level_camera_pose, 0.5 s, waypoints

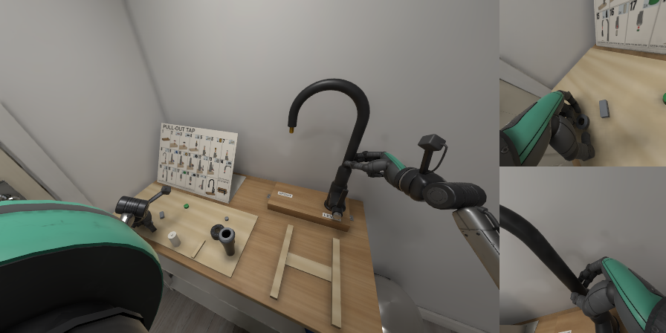R 293 306 417, -68 40 61, 66 -1 75, 19, tips 23 31 123, 23 66 125, 6 64 125, -10 43 56, -22 42 51. L -419 544 389, 0 100 0, 79 0 -62, 25, tips 16 -19 106, 16 -75 107, 7 -43 74, -10 -41 66, -22 -39 59. Base. Head 32 31. Camera 1340, -3 59 81, 100 5 0
R573577354432540561566499575019t500500500i500500500m500500500r500500500l500500500 L395636347500600500579500438025t500500500i500500500m500500500r500500500l500500500 B500500500 E500500

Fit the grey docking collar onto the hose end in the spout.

R573576355432540561566499575004t504535483i498481494m499483493 L395637347501600500579499438025t499500500
